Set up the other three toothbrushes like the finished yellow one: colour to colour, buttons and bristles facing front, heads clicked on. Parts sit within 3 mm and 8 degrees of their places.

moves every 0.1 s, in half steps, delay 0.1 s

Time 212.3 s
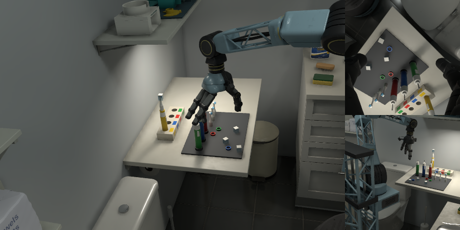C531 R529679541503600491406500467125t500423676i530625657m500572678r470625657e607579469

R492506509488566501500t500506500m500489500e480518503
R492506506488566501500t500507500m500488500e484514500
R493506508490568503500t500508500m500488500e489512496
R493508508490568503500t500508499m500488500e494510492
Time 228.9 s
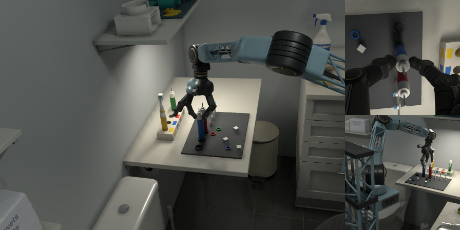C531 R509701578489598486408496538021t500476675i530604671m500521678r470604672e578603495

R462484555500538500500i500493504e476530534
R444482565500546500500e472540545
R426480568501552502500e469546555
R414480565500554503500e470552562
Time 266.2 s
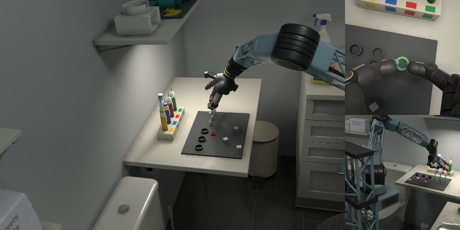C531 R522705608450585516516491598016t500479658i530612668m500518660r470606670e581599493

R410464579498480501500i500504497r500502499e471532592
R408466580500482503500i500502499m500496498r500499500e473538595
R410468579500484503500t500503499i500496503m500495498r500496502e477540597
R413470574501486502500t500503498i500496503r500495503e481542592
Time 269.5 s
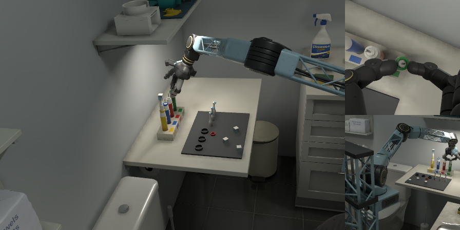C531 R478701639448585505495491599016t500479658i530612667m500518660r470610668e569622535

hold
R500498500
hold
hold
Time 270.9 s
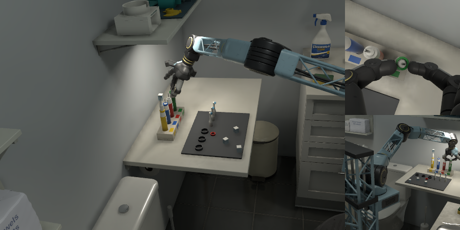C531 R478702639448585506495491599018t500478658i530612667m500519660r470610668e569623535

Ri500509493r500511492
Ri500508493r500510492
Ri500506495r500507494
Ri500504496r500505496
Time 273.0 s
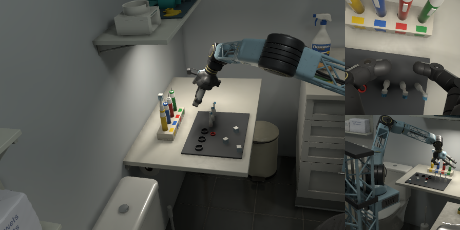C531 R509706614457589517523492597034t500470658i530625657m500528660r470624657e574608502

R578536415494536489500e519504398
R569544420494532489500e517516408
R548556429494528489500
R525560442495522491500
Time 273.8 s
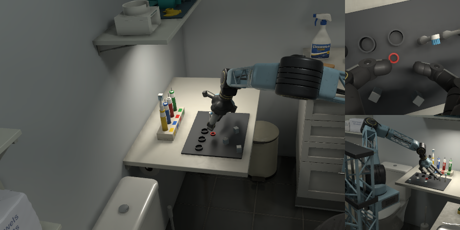C531 R526724588472593524554494584034t500470658i530625657m500528660r470624657e578613471

R492506481
hold
hold
hold
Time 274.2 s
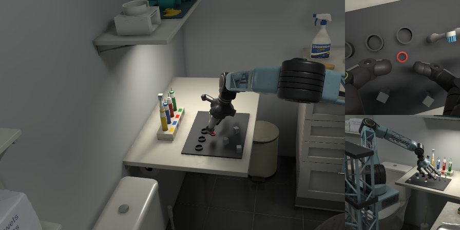C531 R525726584472593524554494584034t500470658i530625657m500528660r470624657e579614468

R500500500
R500502503
R503506510
R503514513
R493530508e485522507
R486540498e483532501
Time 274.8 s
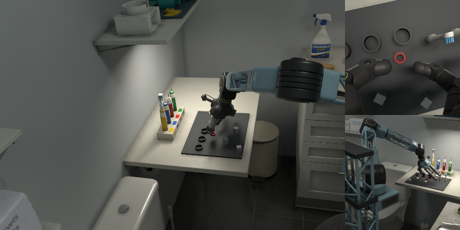C531 R525727586472593524553495584034t500470658i530625657m500528660r470624657e578615470

R488542497
R497532500
R501518502
hold
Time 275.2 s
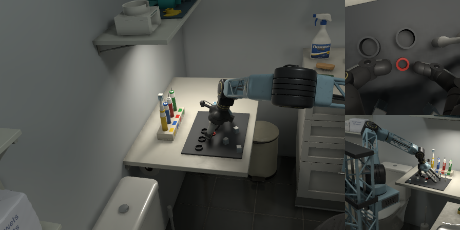C531 R523735586472593524553494584034t500470658i530625657m500528660r470624657e575620471

hold
Rt500504500m500497500
Rt500508500m500494500
Rt500511500m500490500
Rt500507500m500493500
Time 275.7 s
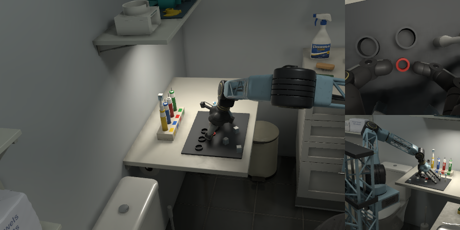C531 R523736586472593524553495584029t500473658i530625657m500525660r470624657e575621471

Rt500500499i500498502m500497498r500498501
Rt500496500i500501500m500499500r500501500
Rt500498499i500498502m500497498r500499501
Rt500500499i500494505m500495499r500495504
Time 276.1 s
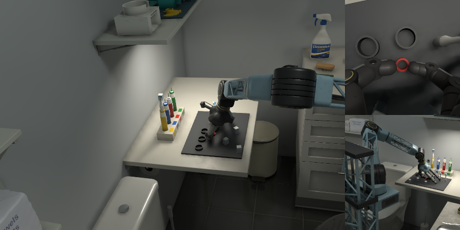C531 R523735586472593524553495584018t500477658i530624657m500519659r470623658e575621471

Rt500501500i500496503m500500501r500498502
Rt500504500i500503497m500498501r500502499
Rt500502500m500499500r500503498
Rt500503499i500505496m500496498r500496503
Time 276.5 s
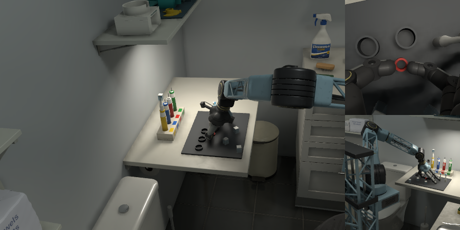C531 R523735586472593524553494584017t500477657i530617664m500517660r470622659e575621471

Ri500499501m500495497r500493506
Rt500503499i500496503m500494498r500493506
Ri500494505r500492506
Ri500493505m500494497
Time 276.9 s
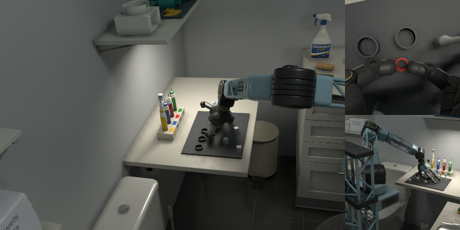C531 R523735586472593524553494584016t500478658i530618663m500517660r470620661e575621471

Ri500492505r500492506
R500496497
R503478495t500504498i500493505r500492506
R504452492498502501500i500492505r500492506e517474486
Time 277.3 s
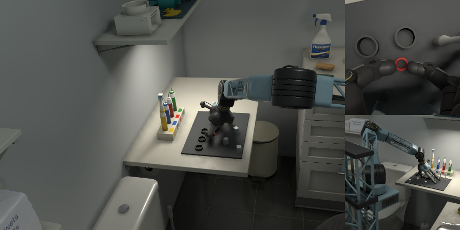C531 R523735586473593524553494584015t500478658i530609669m500517660r470617664e575620471

R505426491500508500500t500503499i500493504m500496498r500492505e525468477
R498414491500512500500t500502499i500502498m500497498r500497502e527468473
R481418508500516500500t500503499i500503498m500496498r500501499e514482489
R460426529500518500500i500501499r500500499e495502509
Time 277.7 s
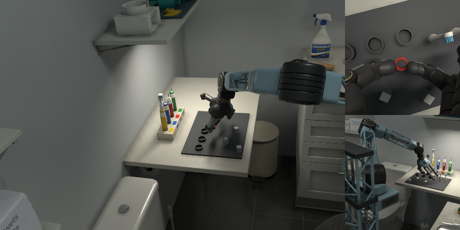C531 R524722584474593525557494582015t500478658i530602673m500517660r470607671e580614466

R437436555500520500500t500504498m500495498r500499500e474522535
R422438572500522500500i500496502m500494497r500495503e462532558
R415444583500522500500i500495503r500492504e454540574
R410450583500520500500i500494503r500492504e454542584
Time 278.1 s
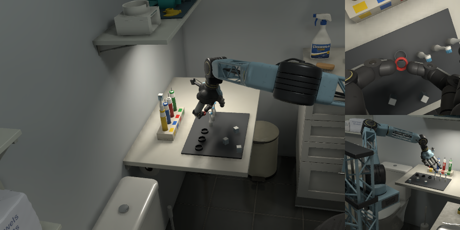C531 R512707594478593529569494572015t500478658i530603672m500517660r470606670e576617472

R409454585501520502500r500494503e458542595
R408456580500518503500r500494503e462540601
R409460569500516503500i500497501e470536600
R414468553500512503500e478532594
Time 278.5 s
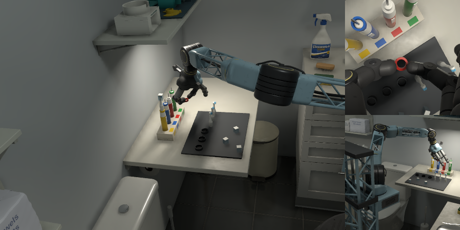C531 R493697611483593532579493561015t500478658i530597675m500517660r470598675e567627492

R430478530501508504500
R452488513
R474494503
Rm500495498
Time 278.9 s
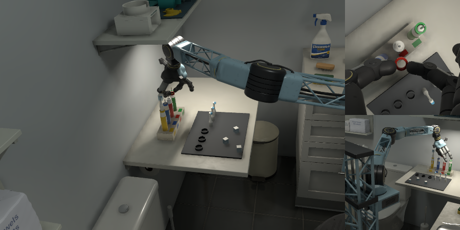C531 R479692618485593533583494556015t500478658i530595676m500517660r470595676e563632507

Rt500502499i500503499m500497499r500503499
Ri500508496r500508496
Ri500510495r500510495
Ri500510495r500510494
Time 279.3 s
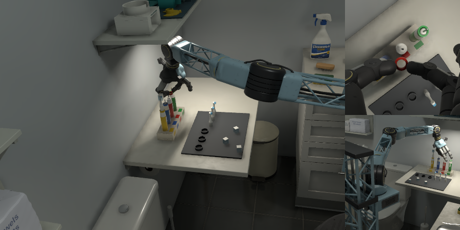C531 R478692618484593533583495556015t500478658i530598675m500517660r470598675e563632508

R494498512i500508496r500508495
R485498527
R485508532
R489520524i500502499r500502499
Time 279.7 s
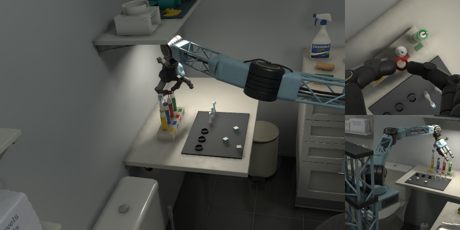C531 R476692621484593533583495556015t500478658i530609669m500517660r470608669e563633511

R493528511
R497530505i500502498
R498522501i500503497
R500508500
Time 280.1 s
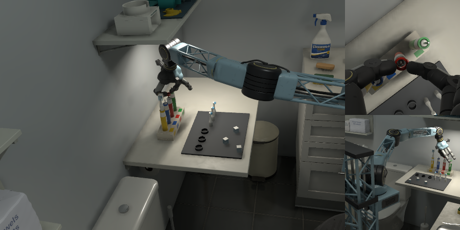C531 R474697624484593533583495556015t500478658i530611668m500517660r470610668e562636516

Ri500499500
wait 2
R500500500
R500502500
R500506500e496510501
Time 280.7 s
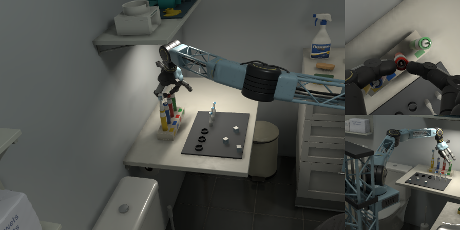C531 R474698624484593533583495556015t500478658i530610668m500517660r470610668e562636515

R503510500
R503512500
R500510500
R500510500
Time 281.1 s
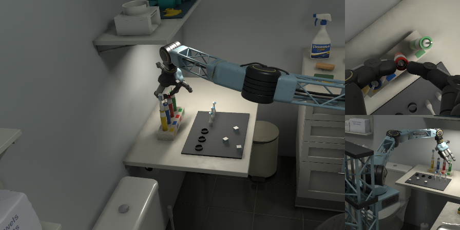C531 R475700624484593533583495556015t500478658i530610668m500517660r470610668e562638515

R500512500
hold
R500498500
hold
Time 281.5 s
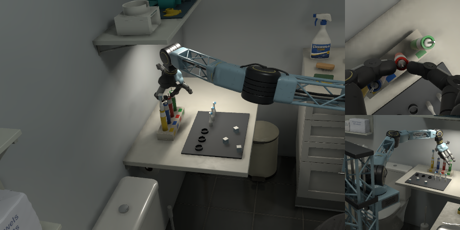C531 R474702624484593533583495556016t500478658i530610668m500517660r470610668e561638515

hold
R501500502
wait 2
Ri500499501r500499501
Rt500501500m500499500r500499500
Rt500499500i500501500m500501500r500500499
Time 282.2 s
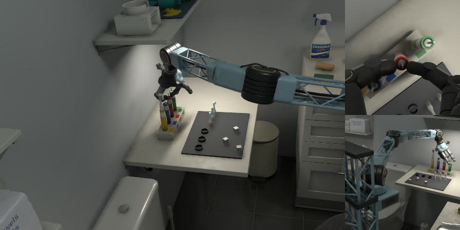C531 R474701624484593533583495556015t500478658i530610668m500517660r470610668e562638515

Ri500500499r500501500
Rt500498500
Rt500497500i500504497m500504500r500504497
Rt500495500i500509494m500507500r500508494
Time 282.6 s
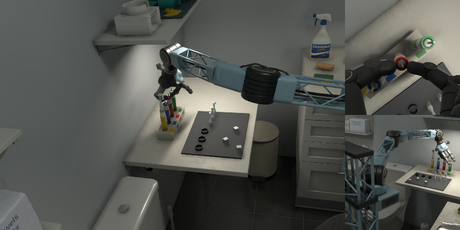C531 R474701624484593533583495556017t500477658i530609668m500518660r470612668e561638515

Rt500497500i500512492r500509493
Rt500498500i500510493r500510492
Ri500507495r500506494
Ri500503497r500505496
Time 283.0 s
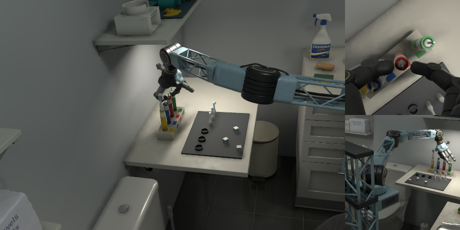C531 R474701624484593533583495556027t500474658i530621660m500524660r470620661e561638515

Ri500501499
Ri500501499
hold
Ri500504496
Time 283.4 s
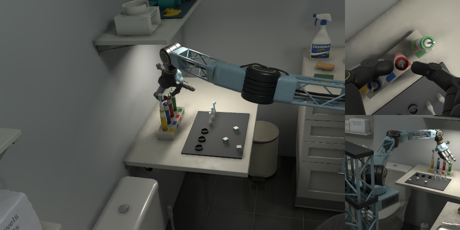C531 R474701624484593533583495556028t500473658i530622659m500524660r470625657e561638515

Ri500503497
R502486496
R504468489i500504496
R513458487500496500500i500504496
R524464491500490500500
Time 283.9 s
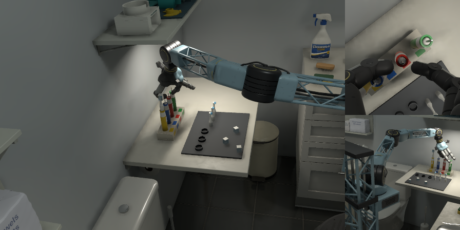C531 R475697623483593533582495556028t500473658i530622659m500524660r470625657e562636514

R543478499500478500500
R562490502501464502500e519446462
R574500503501458502500
R574508503501458502500
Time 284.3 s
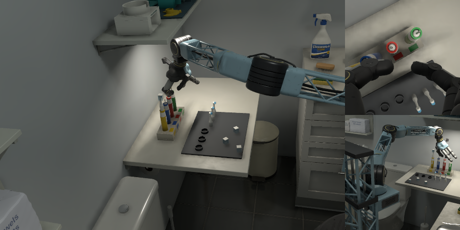C531 R485693623476593530570495571028t500473658i530622659m500524660r470625657e565627508

R562510504502468499500
R548508503502482499500
R524506499500492500500
hold
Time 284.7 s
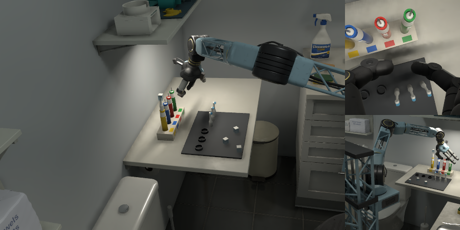C531 R496696623470592525555495584028t500473658i530622659m500524660r470625657e570616505

hold
hold
hold
Rt500495505m500505505
Rt500478517m500523516
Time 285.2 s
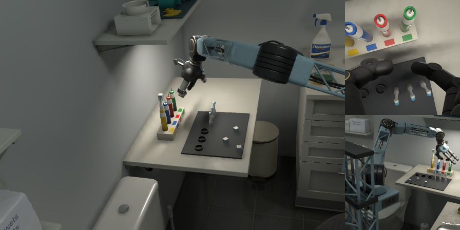C531 R497696623470592525554495584028t500473658i530622659m500524660r470625657e570615505

Rt500457521m500547520
Rt500445514m500553513
Rt500456505m500544503
Rt500472498m500525497
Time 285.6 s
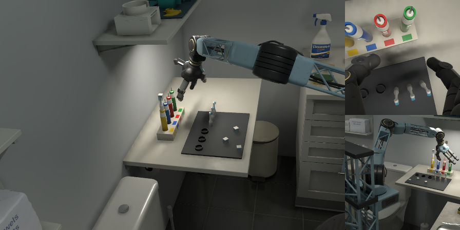C531 R497696623470592525554495584104t500438679i530622659m500565681r470625657e570615505

Rt500485497
Rt500493498m500504499
Rt500498499i500503498m500499500
R507500502t500504499m500495500
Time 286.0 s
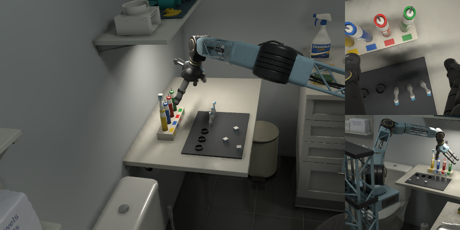C531 R497696623470592525554495584152t500408677i530622659m500590678r470625657e570615505

R512502503t500507499m500491500e499502496
R521504504500496500500t500509499m500490500
R527508505500492500500t500510499m500490499
R532510508500488500500t500510500m500490500
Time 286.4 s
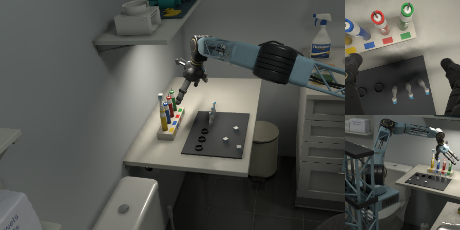C531 R499696623470592524553495584143t500415676i530624657m500581678r470625657e570615504

R537510509500484500500t500508500m500489500
R539512507500480500500t500507500m500489500
R540510509501478502500t500506500m500488500
R541510511501476502500t500507500m500489500e513474523
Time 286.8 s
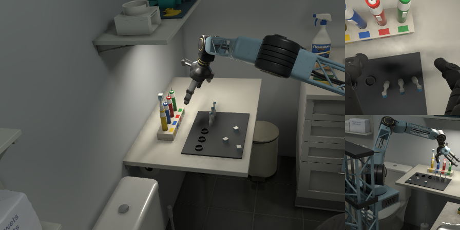C531 R506699625467592521543495590120t500425676i530625657m500568678r470625657e573610506

R540512509498474501500t500507500m500489500e513478526
R537512509498474501500t500508499m500488500
R537510509500474500500t500509499m500488500
R537510509500474500500t500509500m500488500
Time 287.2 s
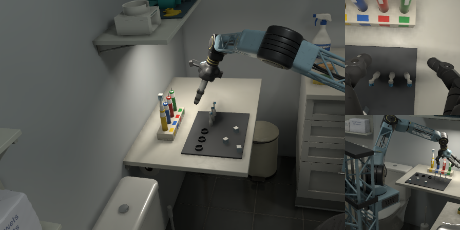C531 R514701626463592515526495596099t500432676i530625657m500555678r470625657e576604512

R536510507498474501500t500509500m500488500
R536512510498474501500t500509500m500488500
R537512509498472501500t500510500m500488500e510490535
R535514508498472501500t500510500m500488500
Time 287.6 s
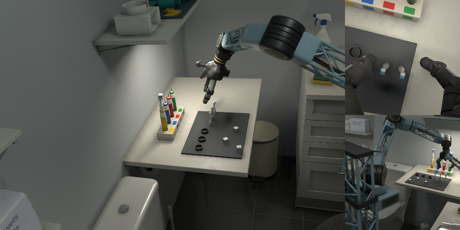C531 R522703628460591507507495600076t500442676i530625657m500541678r470625657e579600519

R535516508498474501500t500510500m500489500
R535516508500476500500t500511500m500495500
R533520507500476500500t500511500m500496500
R528524506498478501500t500512500
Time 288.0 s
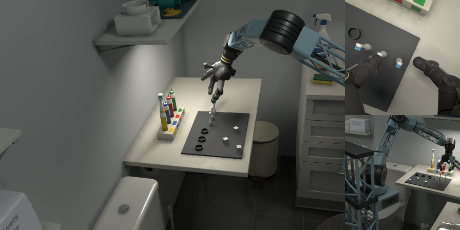C531 R529706629458591499488495599053t500453676i530625657m500529678r470625657e581598526

R525528506498482501500t500512500m500498500e498510530
R521528504500484500500t500512500e495514522
R517526502500486500500t500502499i500499501m500495499e495512519
R512522503498490501500t500501500i500501500m500499500
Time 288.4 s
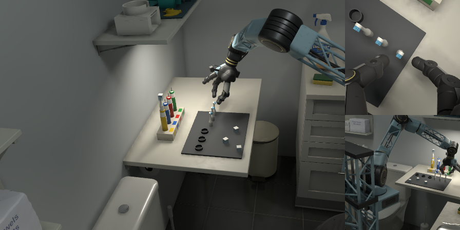C531 R534712630458591493474495596038t500466676i530625657m500527678r470625657e581600532

R511520504498494501500t500502500
R507518502500496500500i500499500m500499500
R507514502t500505499i500496503m500494498r500498502
Rt500502500i500500499m500501500r500500499
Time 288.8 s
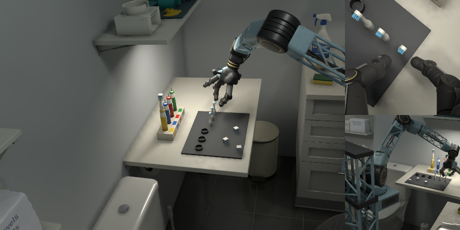C531 R536716631458590490468496595034t500468676i530624657m500525678r470625657e580601536

R503502500t500502500i500503497
Ri500506494r500501499
Rr500505496
R500502500i500503497r500505496
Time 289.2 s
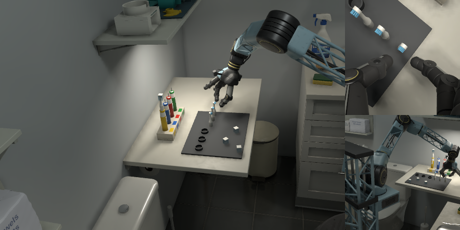C531 R537717631458590490468496595031t500471676i530619662m500525678r470621661e580601536

R493512498r500503497
R483526495
R477540493i500503497e482528499
R475548491r500503497e479534499
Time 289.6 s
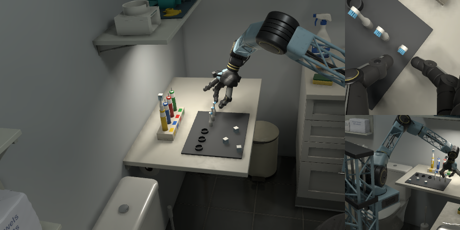C531 R535720630458590490468496595031t500471676i530617664m500526678r470623658e579603537

R478544492
R485534494i500506495
R492518496i500506495
hold
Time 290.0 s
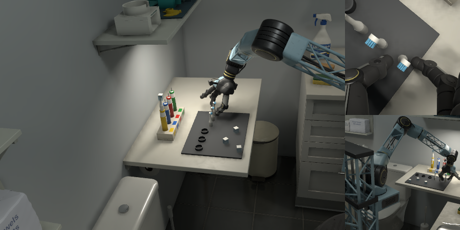C531 R531729629459590490468496595031t500471676i530616665m500526678r470622659e576609537

Ri500505496
Rt500501500i500507494m500499500r500502498
Rt500504500m500496500
Rt500505500
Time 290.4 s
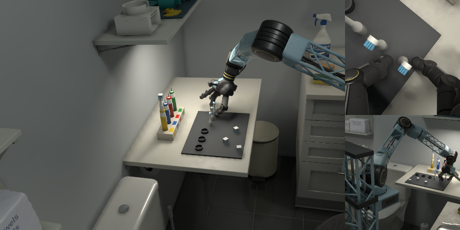C531 R530730628458590490468496595031t500471676i530621661m500526678r470623659e576609537

Rt500505500m500496500
Rt500505500m500496500
Rt500505500m500496500
Rt500505500m500496500
